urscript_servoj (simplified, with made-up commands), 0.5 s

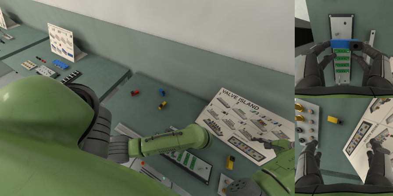R joints 30 -15 85 45 117 152 69, 444 -407 171, 0 0 -100, 95 31 0, 126, tips 18 -74 147, 18 74 147, -18 74 147, -18 -74 147. L joints -53 -44 88 68 97 165 -28, 279 -16 126, 2 18 -98, 100 -4 1, 66, tips 18 44 147, 18 -38 147, -18 -28 146, -18 28 146. Torso joints 780. Base. Camera 93 36 766, 49 30 -82, 52 -86 0
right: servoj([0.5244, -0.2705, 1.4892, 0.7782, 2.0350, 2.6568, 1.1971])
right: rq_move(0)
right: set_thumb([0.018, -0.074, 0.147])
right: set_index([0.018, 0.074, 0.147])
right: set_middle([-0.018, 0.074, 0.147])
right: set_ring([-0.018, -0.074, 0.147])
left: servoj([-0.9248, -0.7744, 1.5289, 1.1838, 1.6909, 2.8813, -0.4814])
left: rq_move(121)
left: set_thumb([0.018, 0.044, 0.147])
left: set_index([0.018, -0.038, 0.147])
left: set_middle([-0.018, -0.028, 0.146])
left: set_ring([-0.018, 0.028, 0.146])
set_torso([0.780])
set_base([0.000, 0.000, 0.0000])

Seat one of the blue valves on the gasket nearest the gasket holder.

right: servoj([0.5256, -0.2712, 1.4978, 0.7725, 2.0315, 2.6623, 1.1916])
left: servoj([-0.9665, -0.6832, 1.3521, 1.2102, 1.8764, 2.7038, -0.2367])
left: rq_move(151)
left: set_thumb([0.018, 0.037, 0.147])
left: set_index([0.018, -0.029, 0.146])
left: set_middle([-0.018, -0.026, 0.146])
left: set_ring([-0.018, 0.026, 0.146])
set_torso([0.778])
